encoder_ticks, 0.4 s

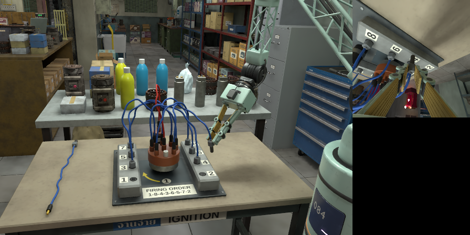R joints 81 48 126 62 45 7, 318 -481 155, 58 35 -74, -52 85 -1, 20. Torso joints 238. Base. Camera 675 586 655, -17 -92 -35, -99 17 3
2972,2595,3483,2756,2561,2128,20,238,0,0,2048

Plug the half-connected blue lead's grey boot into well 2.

2967,2629,3577,2873,2638,1962,0,238,0,0,2048
